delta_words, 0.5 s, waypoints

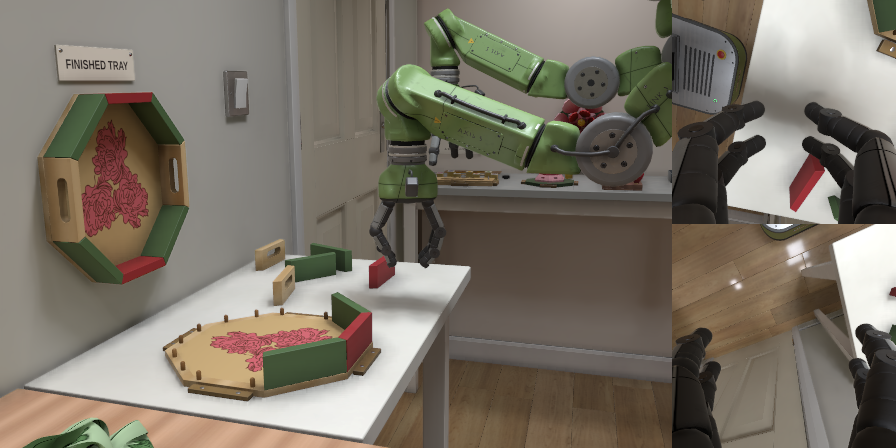R 226 148 1445, 0 100 0, -65 0 -76, 126, tips 18 -74 147, 18 74 147, -18 74 147, -18 -74 147. L 108 268 1062, 0 100 -1, -100 0 5, 36, tips 19 26 147, 18 -26 147, -18 -26 146, -18 27 146. Base. Camera 351, 0 20 98, 100 2 0

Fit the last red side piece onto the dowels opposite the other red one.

R right 0 L right 75 down 6 away 105 cw 20 open 1i500500500m500499500r500501500 B500500500
